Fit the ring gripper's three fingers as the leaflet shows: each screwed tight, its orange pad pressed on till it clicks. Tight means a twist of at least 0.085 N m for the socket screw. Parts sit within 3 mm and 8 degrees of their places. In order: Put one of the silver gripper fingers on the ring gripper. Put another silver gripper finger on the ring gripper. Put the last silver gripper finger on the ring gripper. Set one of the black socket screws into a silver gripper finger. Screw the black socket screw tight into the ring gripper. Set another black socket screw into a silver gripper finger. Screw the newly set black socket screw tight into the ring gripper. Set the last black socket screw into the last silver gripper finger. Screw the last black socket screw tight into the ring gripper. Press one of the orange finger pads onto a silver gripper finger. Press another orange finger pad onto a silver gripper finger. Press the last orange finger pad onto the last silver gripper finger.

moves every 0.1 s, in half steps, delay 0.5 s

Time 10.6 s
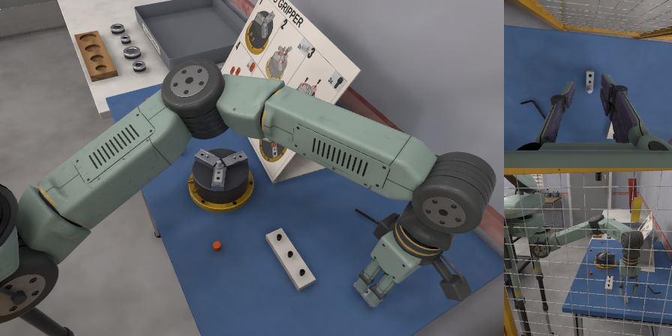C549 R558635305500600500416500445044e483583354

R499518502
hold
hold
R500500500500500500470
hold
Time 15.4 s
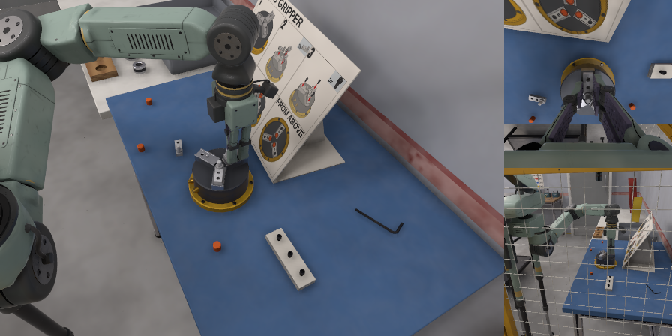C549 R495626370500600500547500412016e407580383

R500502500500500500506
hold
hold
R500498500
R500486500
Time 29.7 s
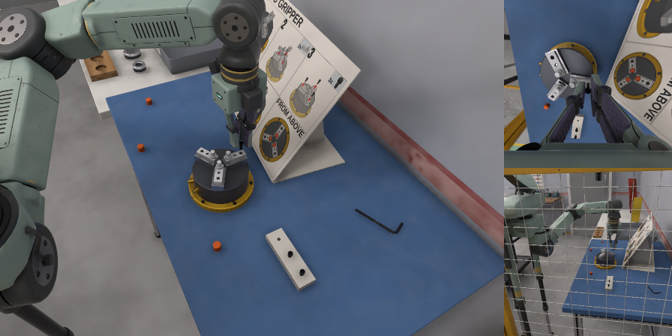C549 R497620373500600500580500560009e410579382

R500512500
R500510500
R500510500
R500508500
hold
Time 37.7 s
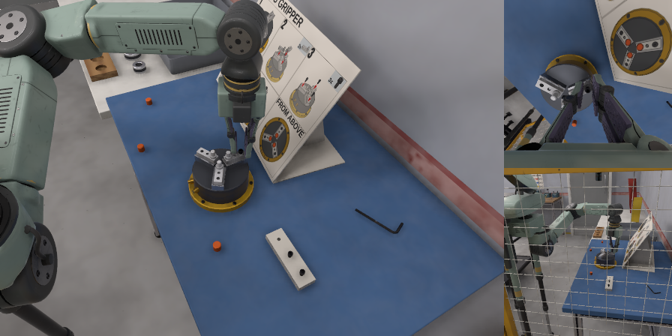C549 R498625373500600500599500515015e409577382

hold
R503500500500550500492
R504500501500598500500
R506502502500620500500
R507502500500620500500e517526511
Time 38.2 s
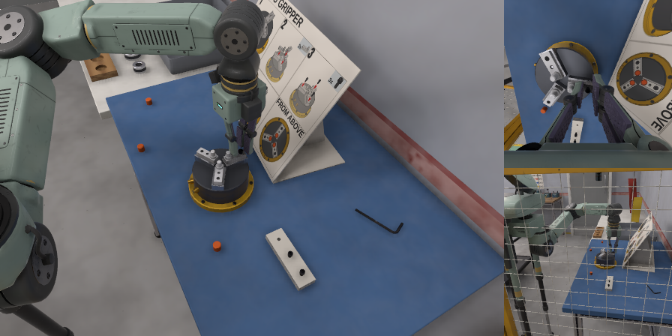C549 R497625373500600500580500560015e408578382

R508502499502620501500e516510505
R507502498500620500500e509502502
R508502496500624500497e507500500
R506502495500620500500e508508503
R505502494500622500500e504502501
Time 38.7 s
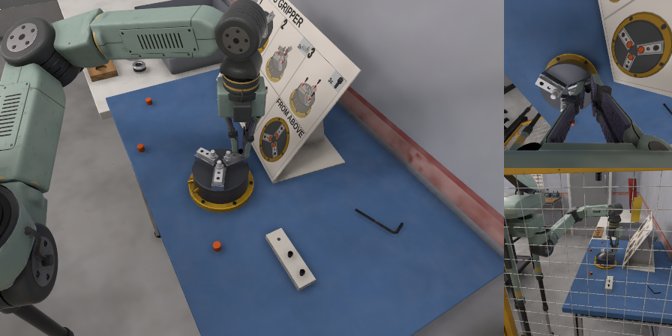C549 R499625373500600500599500485009e411585385

R505502494498614499500e505510504
R504502495498582499500e503508502
R502502497498534499507
R502502501501466498500e492476491
R502502504501408498500
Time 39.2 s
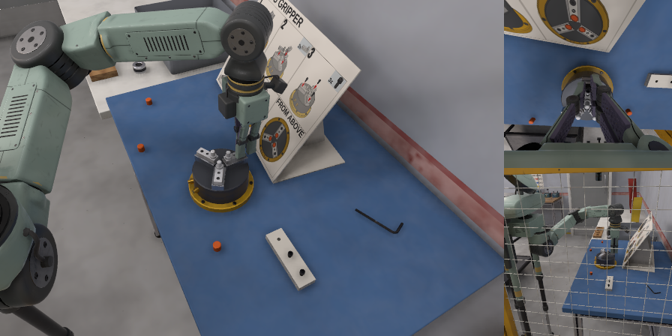C549 R500625372499600500541501409008e413585385

R498502506500380500500
R495500506498378499500
R495498506500376500500e489482491
R494498505500378500500e493498500
R496500502500378500500e493504502
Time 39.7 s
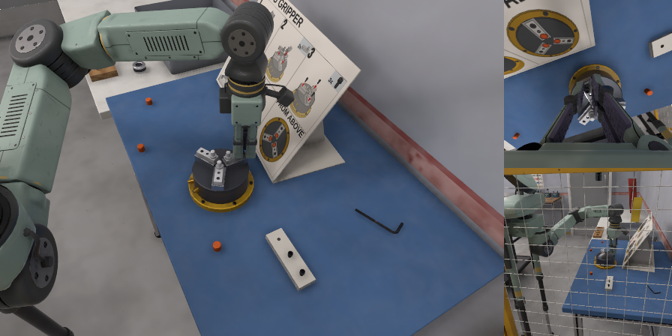C549 R500625372500600501515501401015e414585385

R493500500500378500500e490494497
R493500500500380500500e490496497
R493500500500384500500e491498498
R496500499500418500500e496508502
R498500499500468500491e501514506
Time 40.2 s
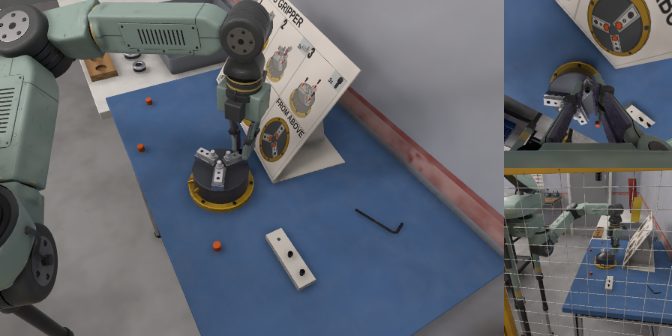C549 R499625373500600500596500470015e410577382

R503500500500536500500
R504500501500592500500
R506502502500616500500
R507502500500622500500e517526511
R508502499500622500500e515516507
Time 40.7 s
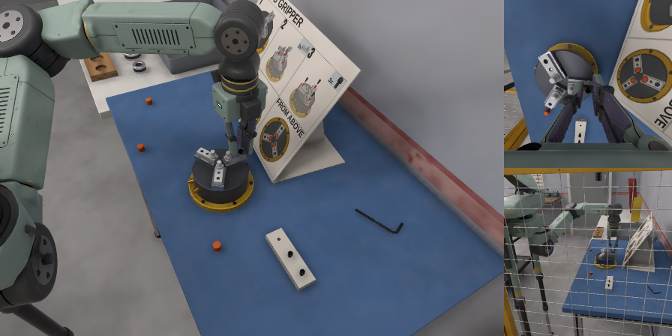C549 R497625373500600500582500557015e408577382

R507502498500620500500e509502502
R508502496500620500500e507500500
R506502495500620500500e503498500
R505502494498620499500e502504501
R505502494498616499500e506516505
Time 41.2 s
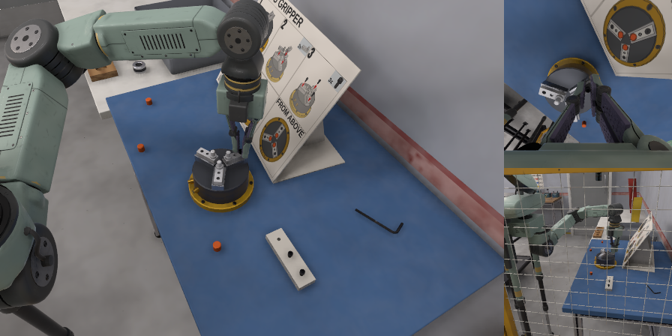C549 R499625373500600500593500463008e412585385

R504502495498578499500e505512504
R502502497500534497507
R503502500501464498500e490478493
R502502504500408500500
R500504507500382500500
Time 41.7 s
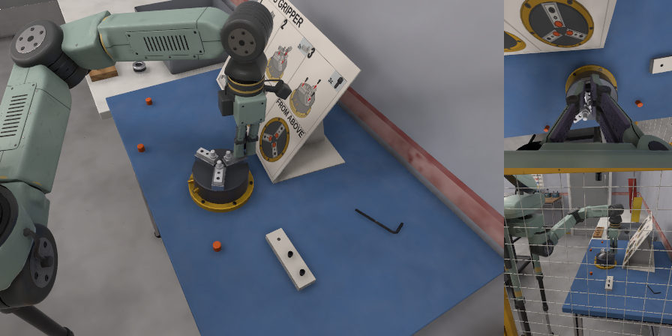C549 R500625372499600500520500402008e413585385

R495500506498380499500
R494498505498378499500e486482492
R494498505500378500500e489488494
R495500504500378500500e493500500
R493500500500378500500e494498498
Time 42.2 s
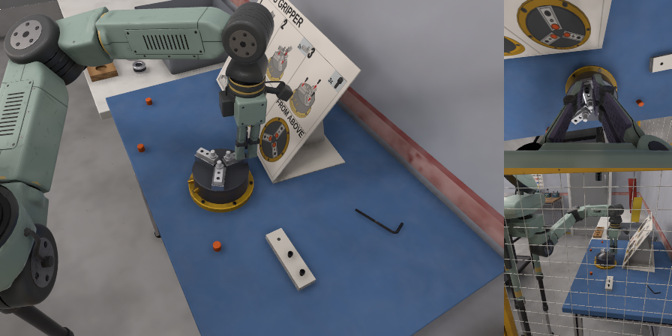C549 R500625372499600500537501407015e413582384

R494500498500378500500e493502500
R494500498500386500500e496500499
R496500499500420500500e498506503
R498500499500468500492e502514507
R503500500500534500500
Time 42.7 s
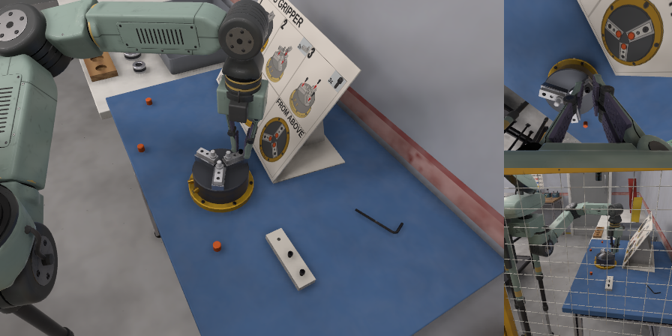C549 R498625373500600500600500504015e409577382

R504500501500590500500
R506500502500618500500
R507502500500624500500e517528511
R508502499500622500497e514514505
R508502499500620500500e509502502
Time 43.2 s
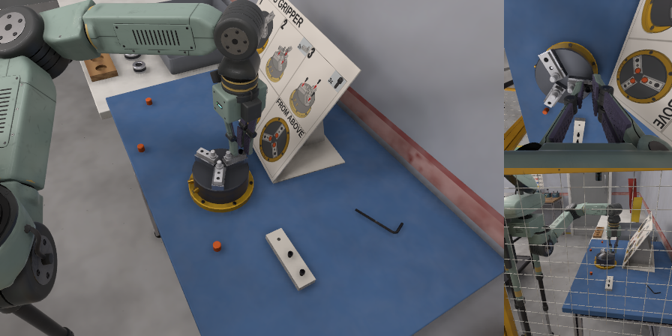C549 R498625373500600500583500555011e409578382

R508502496500622500500e509502502
R506502495501622498500e503498500
R506502495498624499500e504502501
R505502494498614499500e502504501
R505502494498578499500e500494497
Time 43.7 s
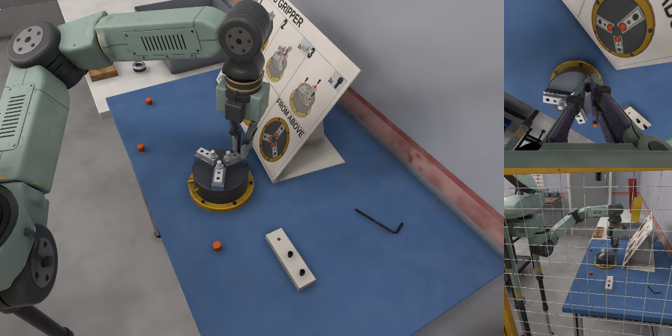C549 R499625373499600500589500454008e412585385

R505502496500532497507e495484494
R504502501500466497500
R503502502498410499500
R498502506500380500500
R495498506500376500500e490476490
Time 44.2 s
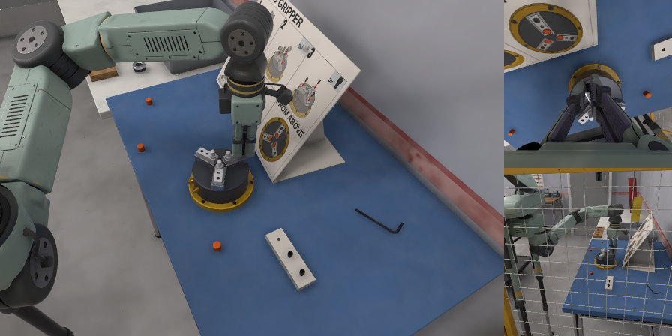C549 R500625372499600500498500400008e413585385

R494498505500378500500e492492497
R496500505500382500500e494502501
R495500504500380500500e494504501
R493500500500380500500e493502500
R493500500500376500500e491496498
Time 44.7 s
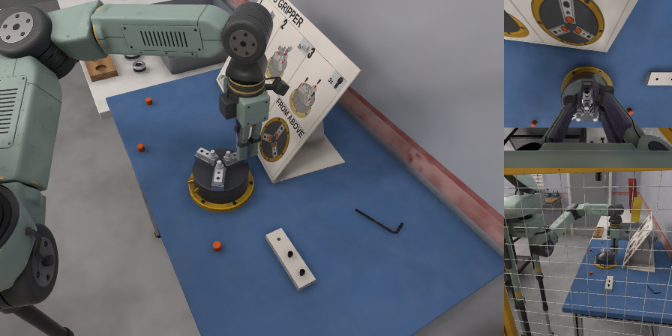C549 R500625372500600500557501418015e412578382

R494500498500386500500e494496498
R497500498500420500500
R498500499500458500500
hold
R498500499500496500500
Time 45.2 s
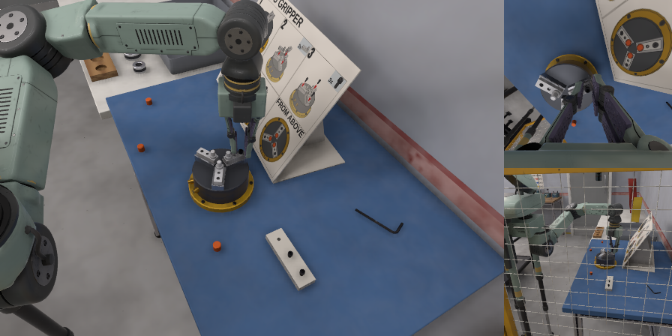C549 R498625373500600500599500514015e410577382

hold
R500500500
R502500501500510500492
R503500502500550500500
R505500504500596500500e515544519
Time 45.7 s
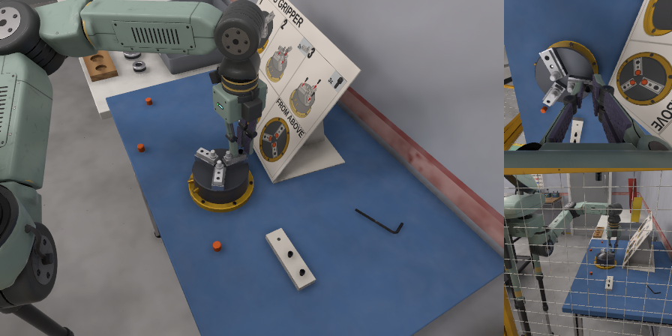C549 R498625373500600500580500560015e408575381

R506502502500618500500
R506502502500622500500
R507502500500622500500e514518508
R508502499500620500497e509510505
R507502498501620498500e504500501
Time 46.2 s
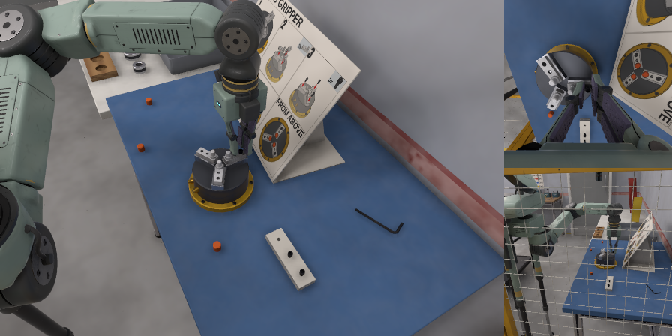C549 R498625373500600500592500540009e409577382

R506502495500620497500e504504501
R506502495498620499500e501496498
R505502494500616500500e503500500
R504502495501582498500e503506502
R504502498498534499507
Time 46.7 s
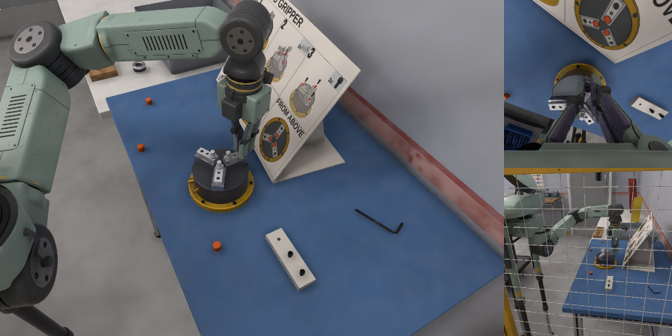C549 R499625373499600500576500435008e413585385

R503502502498466499500
R501502506500410500500
R498500506501384498500
R496500505501376498500
R494500505500378500500e487478490
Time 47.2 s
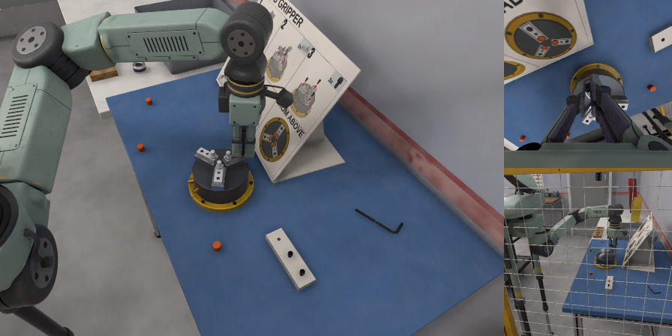C549 R500625372499600500495500400008e414586385

R494498505500380500500e491490495
R495498504500378500500e494504501
R493500500500378500500e493502500
R494500498500380500500e492504501
R494500498500384500500
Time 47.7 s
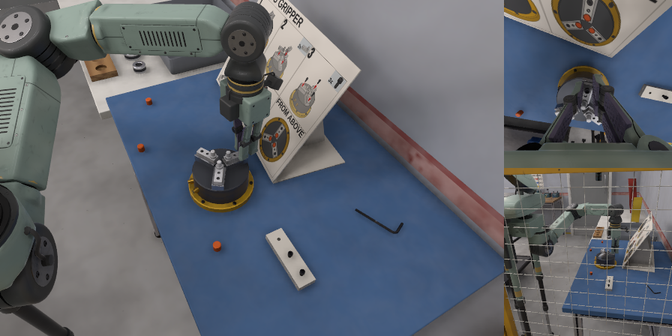C549 R500625373500600500573500431015e411578382

R496500499500420500500e494490495
R498500499500468500492
R502500501500534500500e507528513
R504500501500592500500
R507500500500618500500
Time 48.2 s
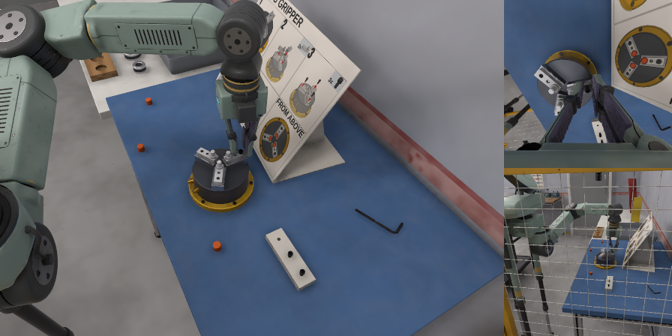C549 R498625373500600500594500535015e409577382

R507502500500624500500
R508502499500624500500e512518507
R507502498500620500497
R508502496500622500500e506498499
R506502495498620499500e504502501
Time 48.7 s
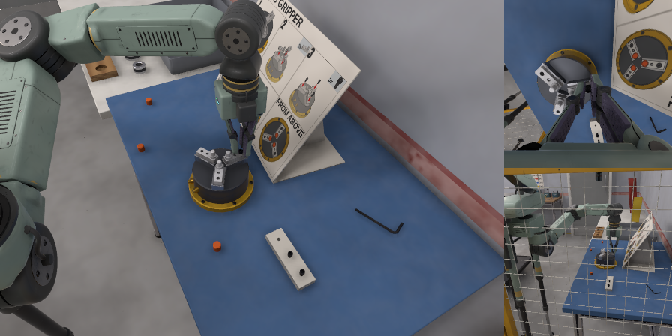C549 R498625373500600500598500519008e410581383

R505502494498622499500e503498500
R505502494498614499500e503506502
R504502495500578500500e503506502
R502502497500534500507
R502502501500466500500
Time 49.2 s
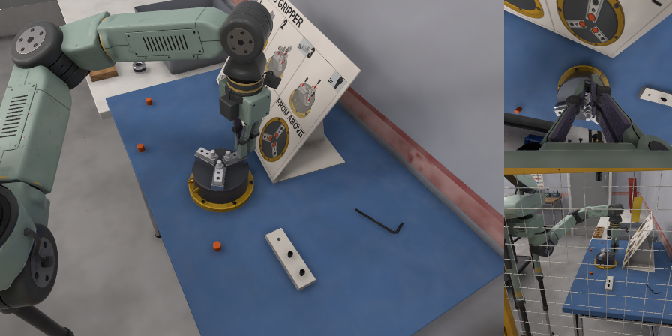C549 R500625373499600500560501420008e413586385

R502502504498410499500
R498502506498382499500
R495498506500378500500
R495498506500376500500e487466485
R494500505501380498500e489488494
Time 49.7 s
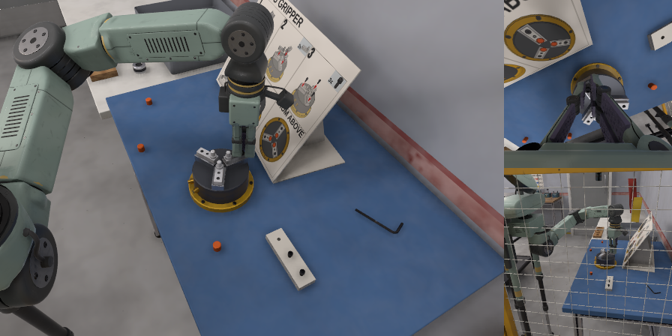C549 R500625372499600500498500400009e414586385

R493500502500380500500e492506501
R493498500500376500500e494498498
R494500498500378500500e494504501
R494500498500388500500
R496500499500422500500e495486494
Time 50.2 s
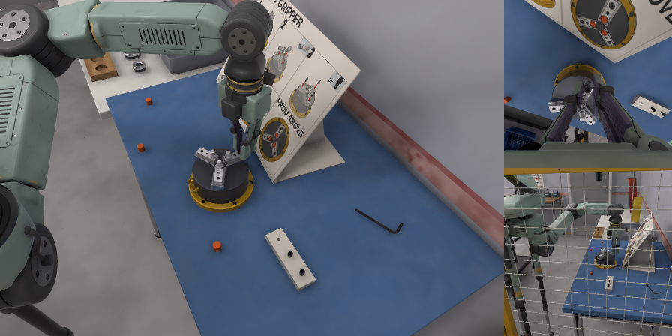C549 R499625373500600500586500449015e411577382

R498498499500468500492
R502500501500534500500
R505502504500592500500
R507502500500618500500
R508502499500624500500
